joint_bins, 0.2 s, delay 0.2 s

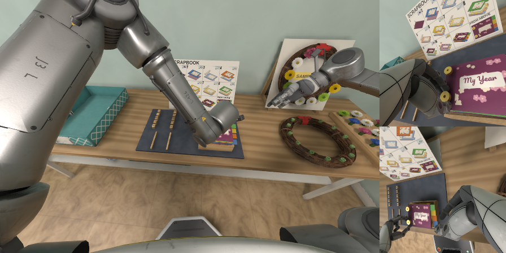R joints 49 87 -54 81 -45 78 -134, 545 -376 235, -38 86 -35, 57 -8 -82, 5, tips 16 35 135, 17 66 135, 7 47 80, -11 44 71. L joints 120 14 -115 120 71 -70 154, 512 -94 102, 0 1 -100, -94 -35 -1, 22, tips 15 -28 134, 25 -65 135, 6 -67 135, -11 -43 72. Torso joints 673. Base. Head -3 48. Camera 134 -9 570, 67 -3 -75, -5 -100 0

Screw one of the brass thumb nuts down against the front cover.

128 128 128 128 128 128 128 13 128 128 128 128 128 128 128 128 128 128 128 128 118 150 116 126 71 176 74 5 129 119 125 127 133 127 128 132 127 128 128 127 129 128 128 128 128 128
